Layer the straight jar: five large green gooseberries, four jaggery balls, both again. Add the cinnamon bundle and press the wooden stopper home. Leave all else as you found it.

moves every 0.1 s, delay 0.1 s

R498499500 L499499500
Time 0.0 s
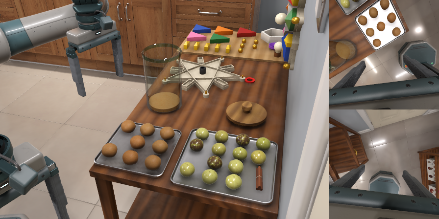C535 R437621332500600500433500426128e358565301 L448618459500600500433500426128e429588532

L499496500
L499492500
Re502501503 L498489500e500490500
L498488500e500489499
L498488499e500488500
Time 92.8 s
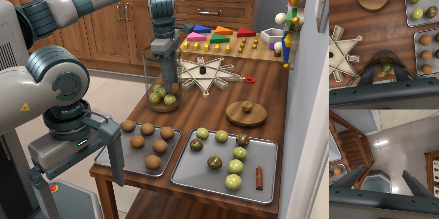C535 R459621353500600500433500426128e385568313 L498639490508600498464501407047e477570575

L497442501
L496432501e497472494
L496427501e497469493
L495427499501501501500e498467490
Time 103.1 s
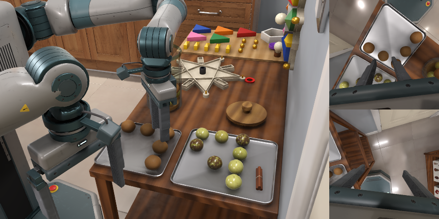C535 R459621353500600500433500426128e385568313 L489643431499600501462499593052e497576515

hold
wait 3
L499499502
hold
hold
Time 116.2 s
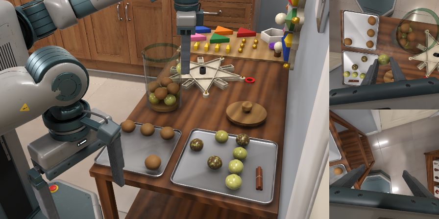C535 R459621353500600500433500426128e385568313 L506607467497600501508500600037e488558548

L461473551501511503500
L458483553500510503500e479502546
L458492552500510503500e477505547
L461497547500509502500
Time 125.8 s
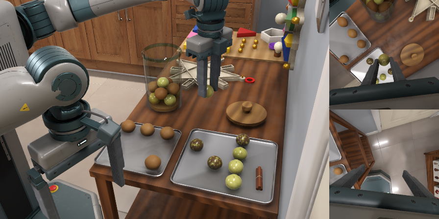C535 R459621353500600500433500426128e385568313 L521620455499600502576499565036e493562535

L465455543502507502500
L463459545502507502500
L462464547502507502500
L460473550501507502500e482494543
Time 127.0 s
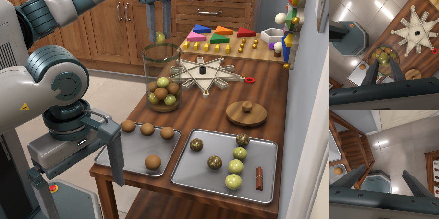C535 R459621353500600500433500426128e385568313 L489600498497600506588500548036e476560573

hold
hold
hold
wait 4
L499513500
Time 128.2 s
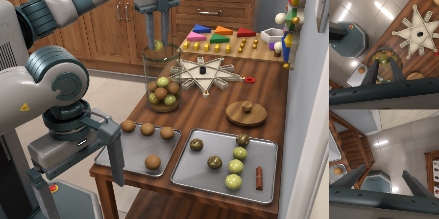C535 R459621353500600500433500426128e385568313 L489612498497600507588500548036e476565575

L498556502
L498549502
L498539501
L499525501
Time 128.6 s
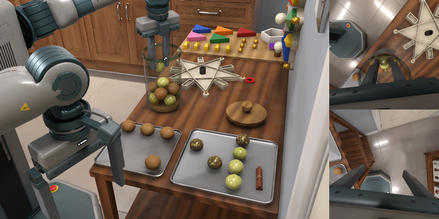C535 R459621353500600500433500426128e385568313 L489629499497600506588500548036e476572578

L499513501500500500510
L499505500500500500507
hold
hold
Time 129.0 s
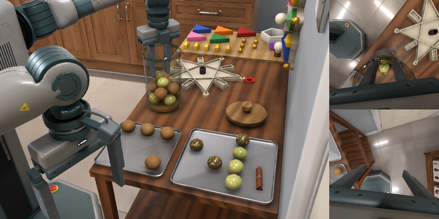C535 R459621353500600500433500426128e385568313 L489633499497600507588500548043e476574578

hold
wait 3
L499484499
L499469498
L500453497e502479493
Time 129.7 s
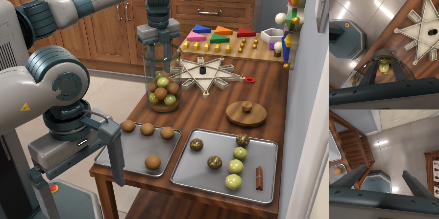C535 R459621353500600500433500426128e385568313 L489629499497600506588500548043e476572578

L499445497e502475491
L500440497e502472489
L501440495500499500500
L509449484500492499500
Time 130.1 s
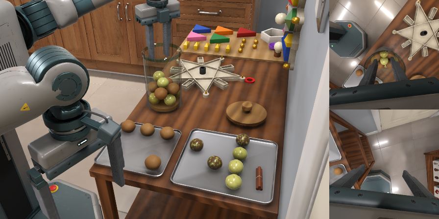C535 R459621353500600500433500426128e385568313 L489611498497600506588500548043e476564575

L518461471500484499500
L527476459500478498500
L532489452500476498500e522483452
L534500450500475498500e521487452
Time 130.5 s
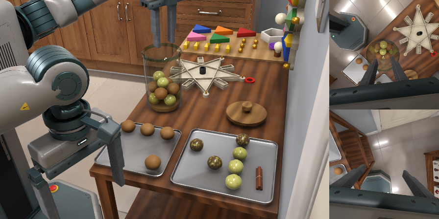C535 R459621353500600500433500426128e385568313 L496601487497600505576499565043e481557563

L534507450500475498504
L534514451500475497500
L534519452499475497500
L534524453499475497500
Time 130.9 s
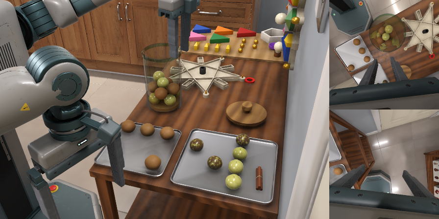C535 R459621353500600500433500426128e385568313 L507605471497600505555497583043e487555548

L534526454499475497500e515506455
L533529455499475498500e514507453
L533529456499474497500
L533530456499474498500
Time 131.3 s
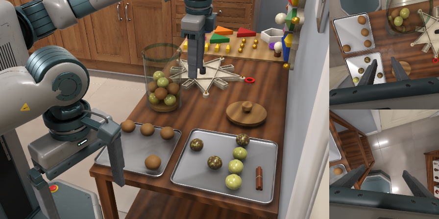C535 R459621353500600500433500426128e385568313 L518613455498600504530497595047e492557533

L533530456499475497500
L533531456499475498500
L533531456499475497500e507517446
L533531457499475498500e504516445
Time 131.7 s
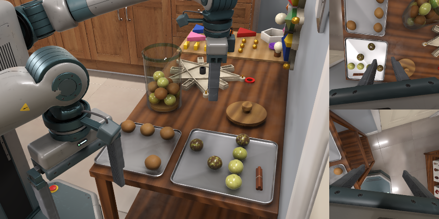C535 R459621353500600500433500426128e385568313 L529623441498600503501497600047e494562517

L533530457499475498500
L532532458498475498500
L531535460498475498500
L525538468499477498500
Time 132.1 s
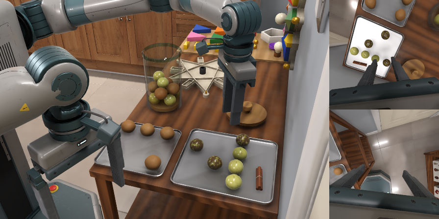C535 R459621353500600500433500426128e385568313 L539633427498600501474499596047e494567498

L518537477499480498500
L510527487499486498500
hold
hold
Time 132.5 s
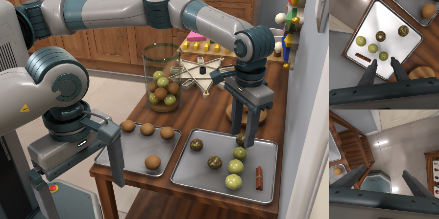C535 R459621352500600500433500426128e385568313 L544643420500600500456500590047e493574490

hold
hold
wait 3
L500499502
hold
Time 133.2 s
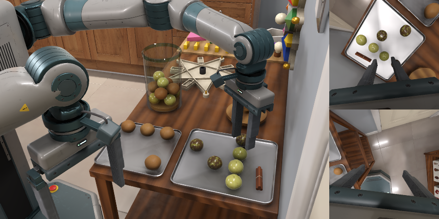C535 R459621353500600500433500426128e385568313 L544643420500600500456500590047e494574490

hold
hold
hold
L498512502
L498524502e501513495
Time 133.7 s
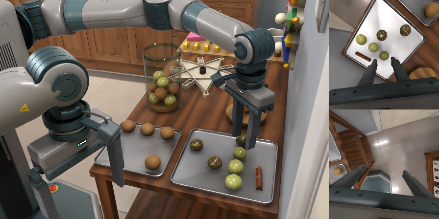C535 R459621353500600500433500426128e385568313 L544644420500600500456500590047e494574490

L498532502
L499530502
L499520501500500500500
hold
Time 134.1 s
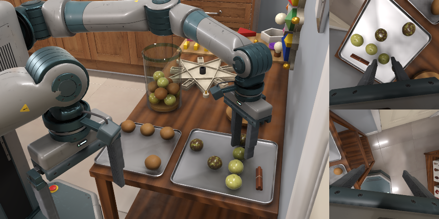C535 R459621353500600500433500426128e385568313 L544654421500600500456500590047e494579490

L499503501
L499500501500500500497
hold
L499499501500500500497
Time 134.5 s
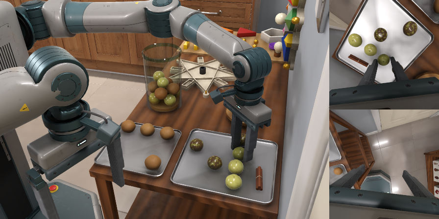C535 R459621353500600500433500426128e385568313 L544655421500600500456500590044e494580490

hold
L498499501500500500497
hold
L499499501500500500497
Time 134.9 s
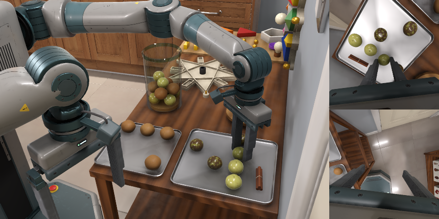C535 R459621353500600500433500426128e385568313 L544655421500600500456500590038e494580490

hold
L499496501
L499484501
L498468502
L494452507500499500500
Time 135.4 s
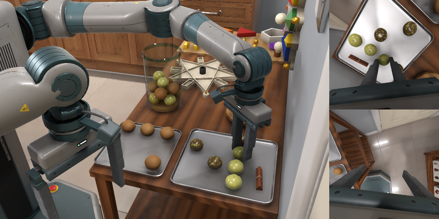C535 R459621353500600500433500426128e385568313 L544653421500600500456500590037e494578490

L488444514500498500500e500470517
L479446526499497501500e502467535
L472452536499497501500
L466458544499497502500
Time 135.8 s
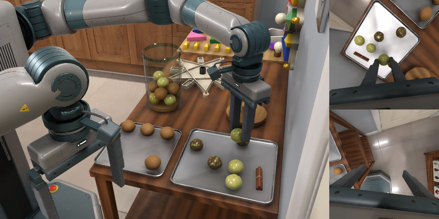C535 R459621352500600500433500426128e385568313 L540636425500600500454500589037e495567501

L464461547499497502500
L463463548499497502500
L462464549500496502500e493481555
L462464548500496502500e490481553
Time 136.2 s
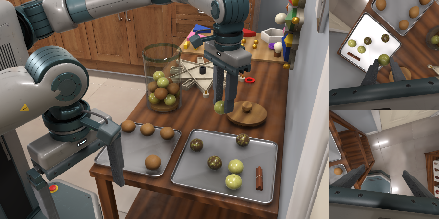C535 R459621353500600500433500426128e385568313 L530624440499600499451501587037e494561521

L462463548500497502500e488482551
L461463548500497502500e486485550
L461464548500497502500e485487548
L460466549500497502500e483489548
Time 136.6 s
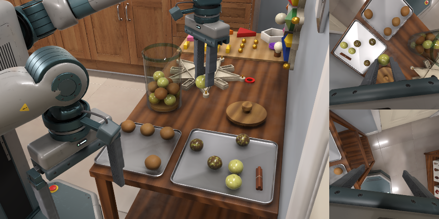C535 R459621353500600500433500426128e385568313 L518612456498600498448501585037e490555539

L459468549499497502500e482493548
L456473549499497502500e480495549
L453479548499496503500e479498547
L451487547e478502547
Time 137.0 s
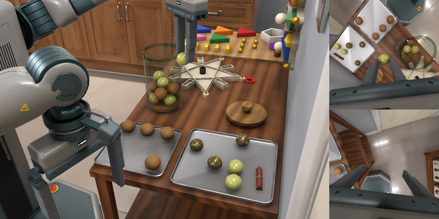C535 R459621353500600500433500426128e385568313 L505602471497600497445501583037e483552556

L450493544500497502500e477504545
L454497539500497502500
L461499532
L474499521
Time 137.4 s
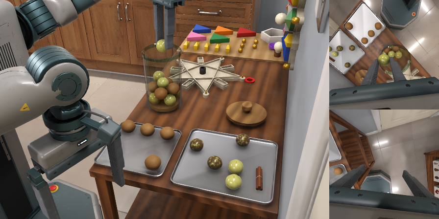C535 R459621353500600500433500426128e385568313 L491600485496600496442501581037e476554570

hold
hold
hold
hold
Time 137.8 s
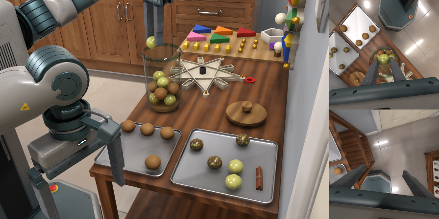C535 R459621353500600500433500426128e385568313 L486600489495600496441500581037e475555573

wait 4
L498499499
hold
hold
L499499500
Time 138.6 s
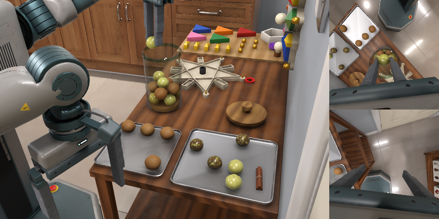C535 R459621353500600500433500426128e385568313 L486600489494600496441500581037e475555573

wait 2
L498512499
L498527498
L497543498500499501500
L497552498
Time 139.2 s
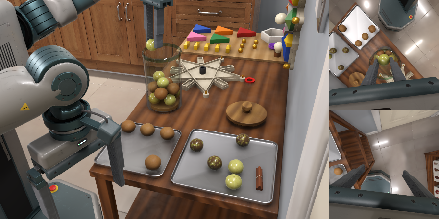C535 R459621353500600500433500426128e385568313 L486605489494600496441500581037e476558573

L497556499e504523503
L497555499e503521504
L497547499
L497537499
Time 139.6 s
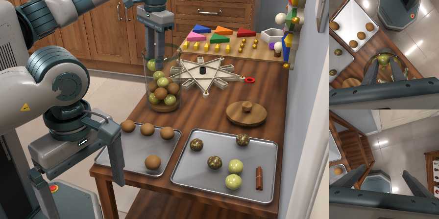C535 R459621353500600500433500426128e385568313 L485623488493600496440499580037e477565575

L498524500
L499513500500500499506
hold
hold
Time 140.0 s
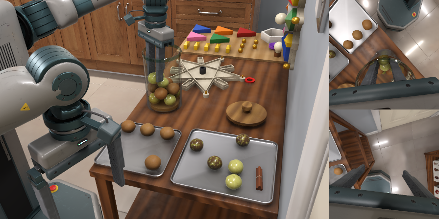C535 R459621353500600500433500426128e385568313 L485631488494600496440499580043e477568575

hold
hold
hold
L499486501500501500500
L500471501
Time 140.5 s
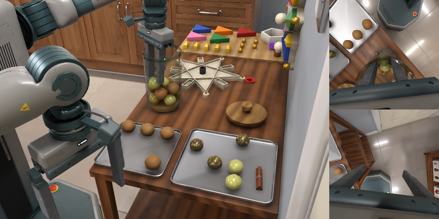C535 R459621353500600500433500426128e385568313 L485631488494600496441499580043e477568575

L501456501499501500500
L501448502e497479496
L501444502e497476495
L503443499e499474490
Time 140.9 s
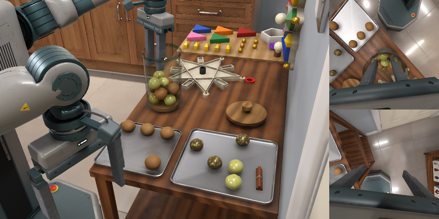C535 R459621353500600500433500426128e385568313 L486616489494600495441500581043e476562575

L513450485
L524461469501499499500
L535479453501498499500
L540495444501498498500e527486442
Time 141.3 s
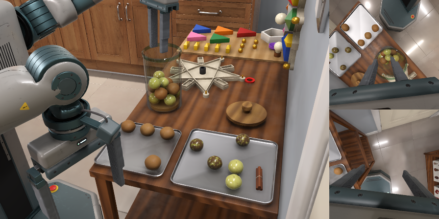C535 R459621353500600500433500426128e385568313 L492602481494600496441500580043e479554565

L540510440500498498500e526491440
L537518439500498497505
L534524438500498497500
L532528437500498497500
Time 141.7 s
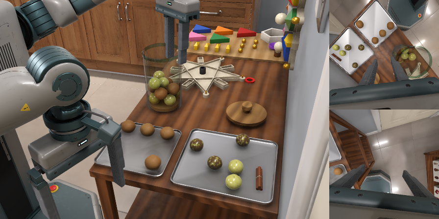C535 R459621353500600500433500426128e385568313 L505606462496600497439500579048e487552546

L530530437500498497500
L530531437500498497500
L529531437499498497500e513513435
L529531437499498497500e510514433
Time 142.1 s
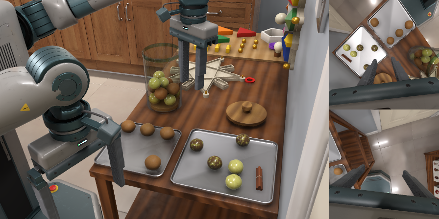C535 R459621353500600500433500426128e385568313 L514616441498600497437501578048e492555525

L529531437499498497500e507516431
L529531437499498497500e504519429
L529532437499498497500
L530532438500498497500
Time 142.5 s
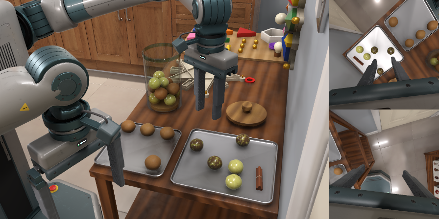C535 R459621353500600500433500426128e385568313 L523626420500600497436502576048e493560503

L529533440500498497500
L527535443500498497500
L522537454499498497500
L516536467499498497500
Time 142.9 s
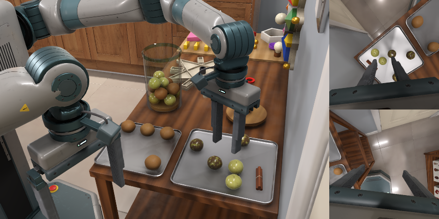C535 R459621352500600500433500426128e385568313 L532637401501600497434503575048e489569478

L510526482
L505515493
hold
hold
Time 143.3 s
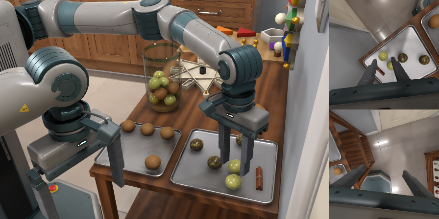C535 R459621353500600500433500426128e385568313 L534644396503600497433504574048e487574472

hold
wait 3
L499499503
hold
hold
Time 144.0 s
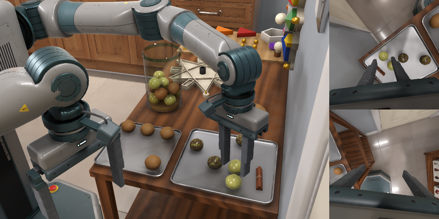C535 R459621352500600500433500426128e385568313 L535644396504600497433505574048e488574472

hold
hold
L500511500e497506493
L501523499
L502531499
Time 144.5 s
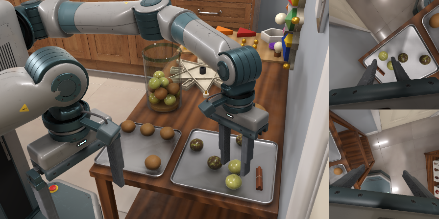C535 R459621352500600500433500426128e385568313 L535645397504600497433505574048e488575472

L502529499
L501520500
L500510500500500499500
hold
